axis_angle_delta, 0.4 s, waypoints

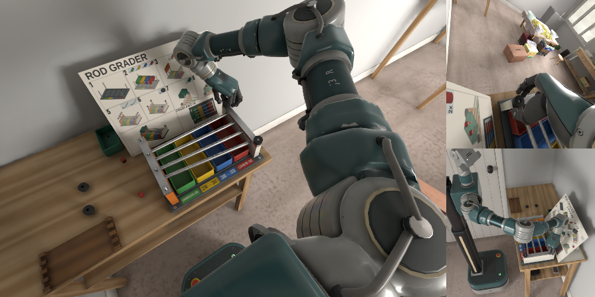R 540 -320 110, 1 1 -100, -65 -76 -1, 34, tips 15 23 124, 24 72 126, 6 71 125, -10 40 66, -22 39 59. Base. Head -32 59. Camera 112 -40 628, 44 -27 -86, -53 -85 0

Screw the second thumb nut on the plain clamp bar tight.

position: -0.3 0.1 0.0; rotation: -0.01 0.00 1.00 44.7; gripper: 2.2; thumb: 0.0 0.7 0.0; index: 0.0 -0.9 -0.1; middle: 0.0 -0.8 0.0; ring: 0.0 0.0 0.0; little: 0.0 0.0 -0.1
base: 0.0 0.0 0.0
